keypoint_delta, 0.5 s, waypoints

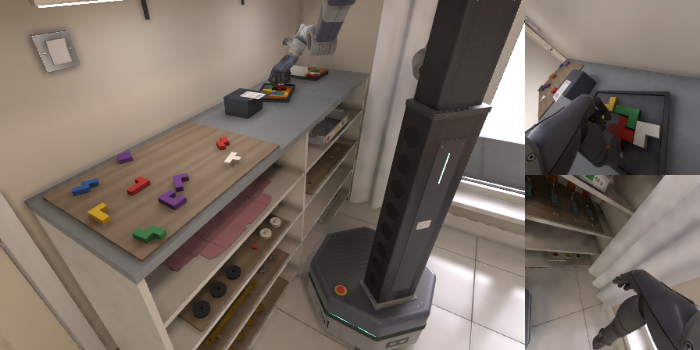R 715 702 1131, 0 100 -1, -22 1 97, 96, tips 15 -12 123, 21 106 124, 4 106 125, -13 107 122, -28 104 102. L 67 423 1357, -1 100 1, 86 0 52, 20, tips 17 -22 106, 17 -70 107, 7 -43 74, -10 -40 66, -21 -39 59. Base. Camera 1327, -2 56 83, 100 4 0

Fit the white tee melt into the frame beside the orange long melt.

R500500500500500500500500500t500500500 L467454407493500501506499499t500497500i500500501m500500500r499500500l501500500 B500500500
